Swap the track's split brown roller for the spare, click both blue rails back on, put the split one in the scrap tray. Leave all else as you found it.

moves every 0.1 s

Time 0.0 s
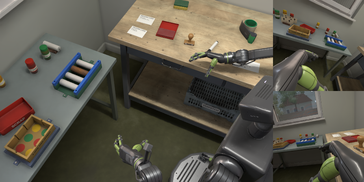C554 R583742466428556458434465566096t515488623i521606624m504606625r487607622l472604602e699696452 L496741362518555581598492483096t515512623i521394624m504394625r487393622l472396602e528770271

hold
R499498500 L499498500
R499494500e500494500 L499494500e500494500
R500488500e500487500 L500488500e501488500
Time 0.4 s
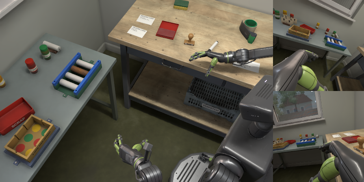C554 R583740466428556458434465566096t515488623i521606624m504606625r487607622l472604602e699695451 L496739362518555581598492483096t515512623i521394624m504394625r487393622l472396602e528769271

R500482501e500482500 L500482501e500482500
R499477501e500478499 L499477501e498478500
R499475500e499475498 L499474500e497475500
R500476500e499475498 L500476500e498476500
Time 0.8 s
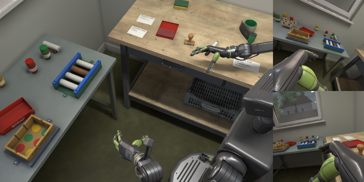C554 R583730466428556458434465566096t515488623i521606624m504606625r487607622l472604602e698685451 L496728362518555581598492483096t515512623i521394624m504394625r487393622l472396602e527760271

R500478500e500478499 L500479500e500479500
R499479500e500480500 L500480500e500480500
R499481500e500482501 L499482501e501482500
R500481500e500482501 L499481501e501481500
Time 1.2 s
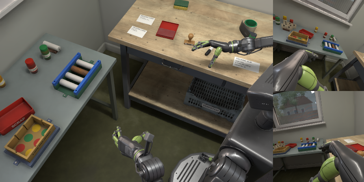C554 R583721466428556458434465566096t515488623i521606624m504606625r487607622l472604602e698676451 L496720362518555581598492483096t515512623i521394624m504394625r487393622l472396602e527751271

R500480501e501481501 L500480500e500480500
R500479501e500480500 L500479500e500480500
R499479500e500480500 L500480500e500480500
R499480500e500481500 L499480500e500481500
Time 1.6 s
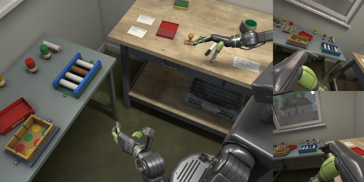C554 R583711466428556458434465566096t515488623i521606624m504606625r487607622l472604602e698667451 L496711362518555581598492483096t515512623i521394624m504394625r487393622l472396602e527742271

R500481500e500481500 L499480500e500481500
R500481500e500481500 L500481500e500481500
R500481500e500481500 L500481500e500481500
R500481500e500481500 L500481500e500482500
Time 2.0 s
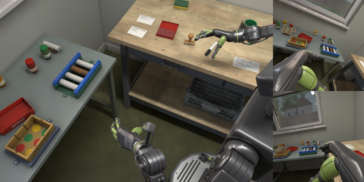C554 R583703466428556458434465566096t515488623i521606624m504606625r487607622l472604602e698658451 L496702362518555581598492483096t515512623i521394624m504394625r487393622l472396602e527733271

R500483500e501484502 L500483500e502484501
R500488500e502490504 L500489500e505489501
Re501496503 L500495500
hold
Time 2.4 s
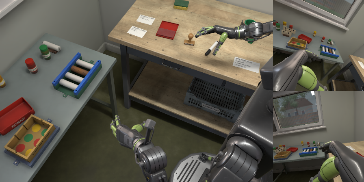C554 R583699466428556458434465566096t515488623i521606624m504606625r487607622l472604602e699653452 L496698362518555581598492483096t515512623i521394624m504394625r487393622l472396602e528728271

L500499500
hold
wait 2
Rr500499500
Ri501500500m501500500r500482501l500495503
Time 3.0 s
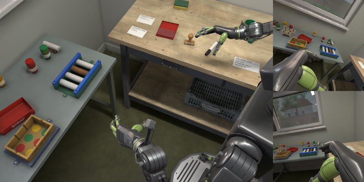C554 R583699466428556458434465566096t515488623i521606624m504606625r487606622l472604602e699653452 L496698362518555581598492483096t515512623i521394624m504394625r487393622l472396602e528728271

Ri502500500r501452490l503467506
Ri502500500m502500500r502438461l507440489
Rr502458450l507444460
Rr501484463l502472455
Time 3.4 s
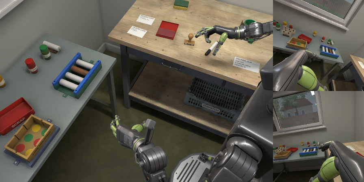C554 R583699466428556458434465566096t515488623i523605624m506606625r489542586l478543590e699653452 L496698362518555581598492483096t515512623i521394624m504394625r487393622l472396602e528728271

Rr501498482l500497472
hold
Rr500500495l501500496
Lr500501500
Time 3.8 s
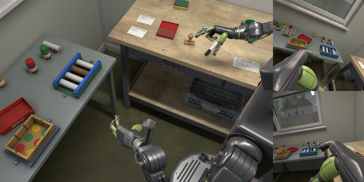C554 R583699466428556458434465566096t515488623i523606624m506606625r490540568l478540562e699653452 L496698362518555581598492483096t515512623i521394624m504394625r487393622l472396602e528728271

Li501500500m501500500r500518501l500505503
Li502500500r501547490l503533506
Li502500500m502500500r502562461l507560489
Lr502543450l507556460
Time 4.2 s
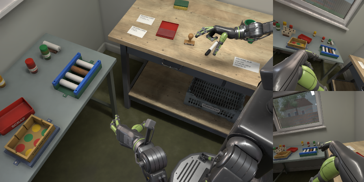C554 R583699466428556458434465566096t515488623i523606624m506606625r490540566l479539560e699653452 L496698362518555581598492483096t515512623i523395624m505394625r488430617l474419609e528728271

Lr501516459l502528455
Ll501505473
Lr501500494
Rt500504501i500494501m500495500 L500500501t500496501i500506501m500505500r501500498l501499495
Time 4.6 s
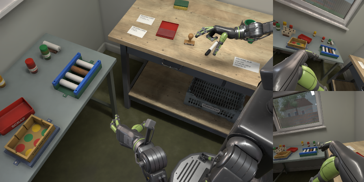C554 R583699466428556458434465566096t515488623i523606624m506606625r490540566l479539560e699653452 L496698362518555581598492483096t515512623i523394624m506394625r490460568l478462563e528728271

R499501501t500512501i500485501m500488500 L500501505499501501500t500488501i500515501m500512500
R498504502t500512501i501486501m500488500 L501503510498502502500t500488501i501514501m500512500r500500499
R498503502t500513500i501489500m500488500 L503507521496504503500t500487500i501511500m500512500
Rt500512500i500489500m500488500 L507511532494507504500t500488500i500511500m500512500
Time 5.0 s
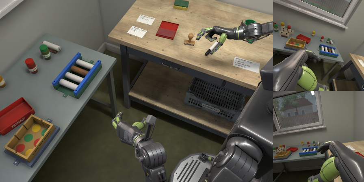C554 R582700467428556458434465566075t515501624i524589626m506593625r490540566l479539560e699655453 L497700368519559579598494480075t515499624i524411626m506407625r490460566l479461559e525725272

Rt500513500i500489500m500488500 L511513540493508505500t500487500i500511500m500512500e478490520
Rt500513500i500489500m500488500 L516514544493508505500t500487500i500511500m500512500e476498534
Rt500511500i500490500m500488500 L520514545493507505500t500489500i500510500m500512500e477505542
Rt500508500i500494500m500495500 L524514543494507505500t500492500i500506500m500505500
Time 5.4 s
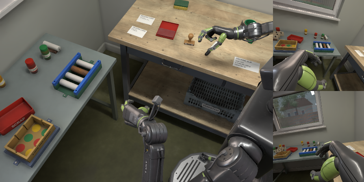C554 R582700467428556458434465566044t515517624i524575626m506577625r490540566l479539560e699655453 L504707386524568569595499469044t515483624i524425626m506423625r490460566l479461559e515724286

Rt500502500i500496500m500495500 L528513541494507505500t500498500i500504500m500505500
Rt500502500i500499500 L530514539494507505500t500498500
Rt500503499i500497499m500496499l500500499 L533515535495507505500t500497499i500503499m500504499r500500499
Rt500502500i500500499m500499500 L535515532495506504500t500498500i500500499m500501500r499500500
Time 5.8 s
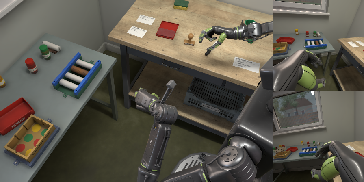C554 R582700467428556458434465566035t515521624i524571625m506572625r490540566l479539560e699655453 L517714403525576560591503458035t515479624i524429625m506428625r490460566l479461559e511727307

Ri500501500 L534514527495505504500i500499500
L531513522495505504500
L524510514497504503500
L514506507498503501500r501500500
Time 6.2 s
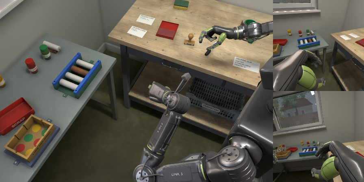C554 R582701467428556458434465566035t515522624i524572625m506572625r490540566l478539559e699655453 L530720413524581553588505452035t515478624i524428625m506428625r490460566l479461559e511730322

R500499498 L506502502
hold
hold
L500499499
hold
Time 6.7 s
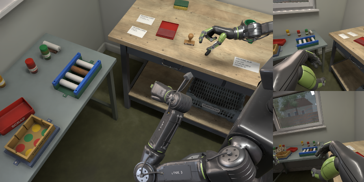C554 R582701467428556458434465566035t515522624i524572625m506572625r490540566l478539559e699655453 L532721414525582551587504451035t515478624i524428625m506428625r491460566l479461559e512730324

hold
R500498498 L500499498
L500499497
hold
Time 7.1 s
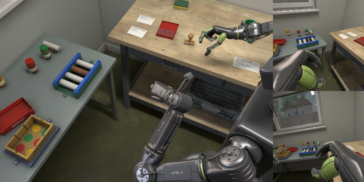C554 R582700467428556458434465566035t515522624i524572625m506572625r490540566l478539559e699655453 L532721414525582551587504451035t515478624i524428625m506428625r491460566l479461559e512730324

R500498498
hold
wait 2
R499501499
R498505501499501499500
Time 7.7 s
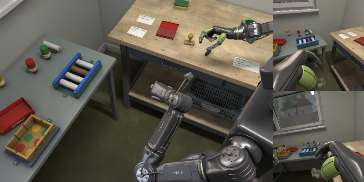C554 R582701467428556458434465567035t515522624i524572625m506572625r490540566l478539559e699655453 L532721414525582551587504451035t515478624i524428625m506428625r491460566l479461559e512730324

R496509504499502498500
R494514506499503497500e501522511
R492518507498504496500e500529514
R489521507498504495500e497532517
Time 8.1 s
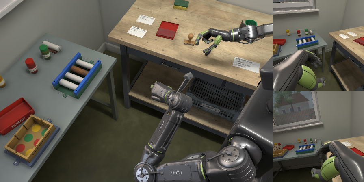C554 R579708471429558460436471571035t515522624i524572625m506572625r490540566l478539559e698664458 L532721414525582551587504451035t515478624i524428625m506428625r491460566l479461559e512730324

R486524505498503494500e493535519
R482527503498503493500e487538521
R478530501498502492500e481540523
R475530497499501491500e477540522
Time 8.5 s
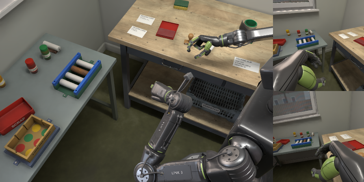C554 R570721472435565460435480574035t515522624i524572625m506572625r490540566l478539559e693680467 L532721414525582551587504451035t515478624i524428625m506428625r491460566l479461559e512730323

R472529493500501490500e471540521
R471528489501500489500e466538520
R470525486502499488500e461530519
R469522483504499488500
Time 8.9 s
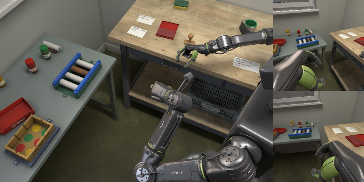C554 R559733469445574461433489573035t515522624i524572625m506572625r490540566l478539559e678696476 L532721414525582551587504451035t515478624i524428625m506428625r491460566l479461559e512730324

R470518480505498489500
R473515479506498489500e454520510
R475511480507498490500e455512508
R478507481508498491500e458508506
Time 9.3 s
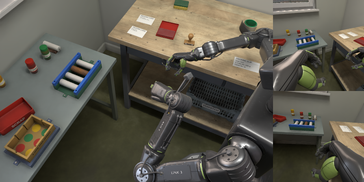C554 R546741460461586467429495570035t515522624i524572625m506572625r490540566l478539559e658705481 L532721414525582551587504451035t515478624i524428625m506428625r491460566l479461559e512730324

R481504483507498492500
R485502485507498493500
R489500487506498495500
R492499490504499497500
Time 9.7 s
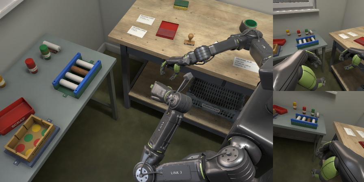C554 R540742454470592475427495568035t515522624i524572625m506572625r490540566l478539559e643707482 L532721414525582551587504451035t515478624i524428625m506428625r491460566l479461559e512730324

R495498494503500498500
R498499497
hold
hold
hold
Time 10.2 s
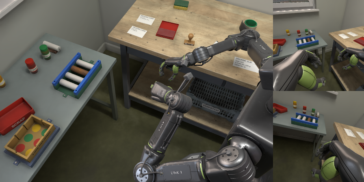C554 R539742453472593477427495568035t515522624i524572625m506572625r490540566l478539559e640708481 L532721414525582551587504451035t515478624i524428625m506428625r491460566l479461559e512730324

L500499499 B503500501
B508500503
B515500505
B521500507
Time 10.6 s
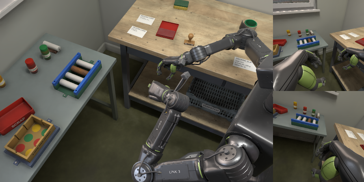C554 R534742455472593477426494567035t515522624i524572625m506572625r490540566l478539559e636708484 L528721415525582552587505452035t515478624i524428625m506428625r491460566l479461559e509730325

B526499509
B531499510
B536500512
B541500514
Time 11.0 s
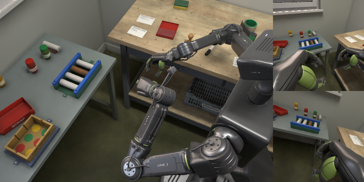C554 R519742461472593475424495565035t515522624i524572625m506572625r490540566l478539559e621708492 L514721421523582552589504455035t515478624i524428625m506428625r491460566l479461559e499730330

B545500515
B549500516
B552500518
B554500519
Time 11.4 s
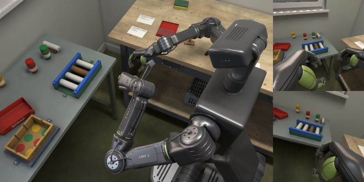C554 R499742468474593474421495561035t515522624i524572625m506572625r490540566l478539559e597708505 L496721428520582553591504459035t515478624i524428625m506428625r491460566l479461559e484730336

B556500519
B558500520
B560500520
B559500520
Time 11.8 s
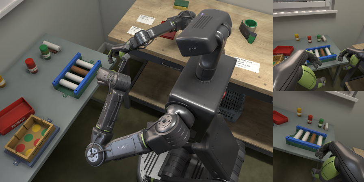C554 R468742477476593472417495555035t515522624i524572625m506572625r490540566l478539559e567708518 L467721437517582555594504465035t515478624i524428625m506428625r491460566l479461559e464730343

B559500520
B559500520
B557500520
B555500519
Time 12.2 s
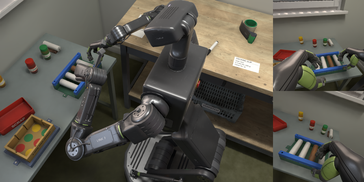C554 R439743482477593471414495550035t515522624i524572625m506572625r490540566l478539559e536708530 L442721442513582556596504471035t515478624i524428625m506428625r491460566l479461559e444730349

B552500518
B550500517
B546500515
B542500514
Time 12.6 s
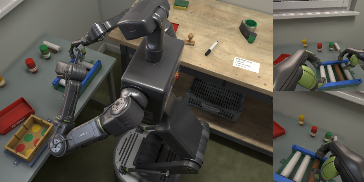C554 R418743485479593470411495546035t515522624i524572625m506572625r490540566l478539559e509708539 L422721445511582556597504475035t515478624i524428625m506428625r491460566l479461559e427730353

B537499513
B532499511
B527500509
B522500507
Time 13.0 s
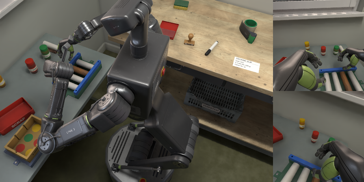C554 R401742487480593469410495543035t515522624i524572625m506572625r490540566l478539559e491708544 L406721448509582557598504479035t515478624i524428625m506428625r491460566l479461559e415730355

B517500506
B511500504
hold
hold
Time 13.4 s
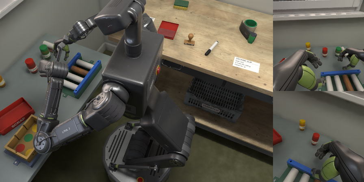C554 R396743487480593469409495542035t515522624i524572625m506572625r490540566l478539559e484708545 L402721448508582557598504480035t515478624i524428625m506428625r491460566l479461559e411730356

hold
hold
hold
L501503503499501500500
